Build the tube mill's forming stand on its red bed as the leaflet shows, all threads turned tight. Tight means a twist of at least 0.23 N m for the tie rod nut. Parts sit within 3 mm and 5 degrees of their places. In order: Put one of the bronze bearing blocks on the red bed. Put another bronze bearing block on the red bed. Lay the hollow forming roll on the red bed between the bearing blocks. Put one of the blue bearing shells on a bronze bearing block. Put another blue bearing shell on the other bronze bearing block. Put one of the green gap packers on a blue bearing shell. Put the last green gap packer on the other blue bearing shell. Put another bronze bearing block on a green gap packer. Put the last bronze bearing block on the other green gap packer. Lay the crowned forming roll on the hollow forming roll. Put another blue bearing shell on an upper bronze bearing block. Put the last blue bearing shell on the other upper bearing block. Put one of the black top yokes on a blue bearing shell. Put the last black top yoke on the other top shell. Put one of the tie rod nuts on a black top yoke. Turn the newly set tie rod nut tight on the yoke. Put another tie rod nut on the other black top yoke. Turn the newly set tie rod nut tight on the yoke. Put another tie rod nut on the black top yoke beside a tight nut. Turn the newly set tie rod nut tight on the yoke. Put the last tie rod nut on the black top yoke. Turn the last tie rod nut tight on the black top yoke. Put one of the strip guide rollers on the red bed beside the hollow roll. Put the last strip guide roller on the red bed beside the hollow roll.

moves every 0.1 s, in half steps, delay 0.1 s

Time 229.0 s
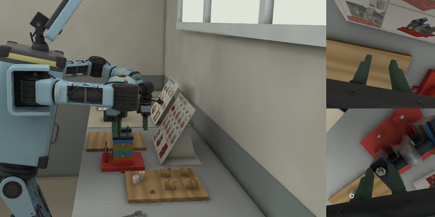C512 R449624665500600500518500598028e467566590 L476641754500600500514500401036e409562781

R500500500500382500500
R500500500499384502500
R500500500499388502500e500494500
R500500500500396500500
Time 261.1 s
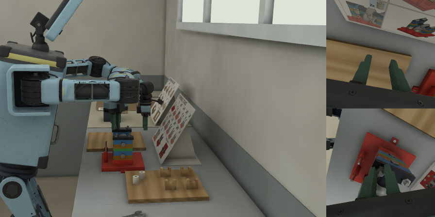C512 R444624696499600500575501566016e466566622 L476640754500600500515500401036e409562781

R501500498502616497500
R501500498501616498500e501496498
R501500498501616498500
R501500498501618498500
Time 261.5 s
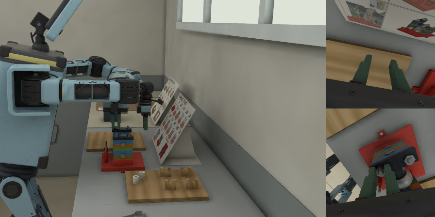C512 R445624696500600500599500484016e466566622 L476641754500600500514500401036e409562781

R501500498501616498500
R501500498501616498500e500498500
R501500498501616498500
R501500498501616498500
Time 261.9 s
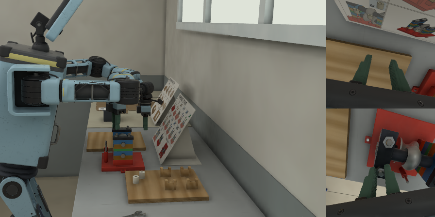C512 R445624696500600500549500413016e466566622 L476641754500600500515500401036e409562781

R501500498501618498500e500500500
R500500500501616498500
R500500500501604498500
R500500500501588498512e500498500
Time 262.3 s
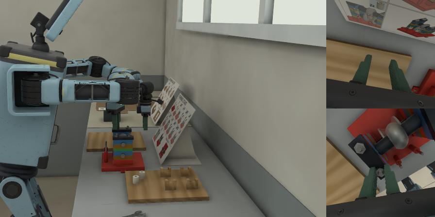C512 R445624696500600500464500407016e466567622 L476640754500600500515500401036e409562781

R500500500501552498500
hold
R500500500500502500500
R500500500500490500500
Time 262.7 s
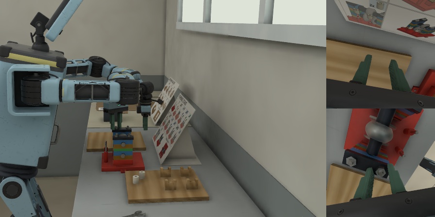C512 R445625696500600500428500430028e466567622 L476640754500600500515500401036e409562781

R500500500500450500500
R500500500499408502500
R500500500499386502500
R500500500499384502500e500494500
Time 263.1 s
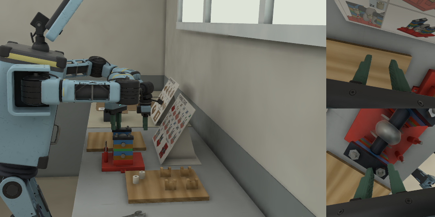C512 R445624696500600500458500409028e466567622 L476641754500600500515500401036e409562781

R500500500499382502500
R500498500500384500500
R500500500500384500500
R500500500499384502500e499492502
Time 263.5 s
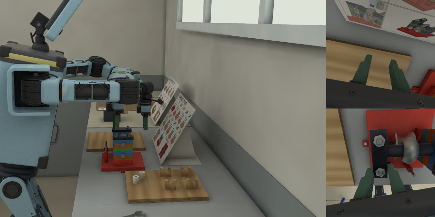C512 R445624696500600500545500411028e466567622 L476640754500600500515500401036e409562781

R500500500497384501500
R500498500498384499500
R500500500499384502500
R500500500499384502500
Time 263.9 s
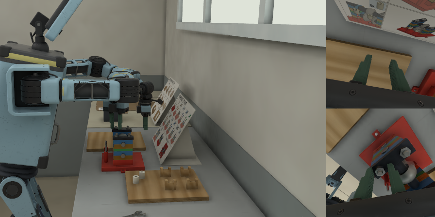C512 R445624696500600500598500479028e466566622 L476640754500600500515500401036e409562781

R500500500499384502500e500494500
R500500500499384502500
R500498500500384500500
R500500500500384500500
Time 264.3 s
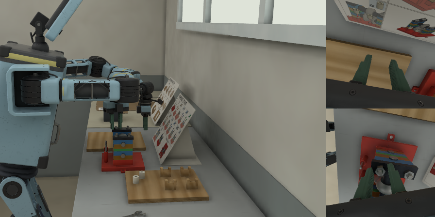C512 R445624696500600500578500562028e466565622 L476640754500600500514500401036e409562781

R500500500499384502500e501494503
R500500500497384501500
R500500500500382500500
R500498500500384500500
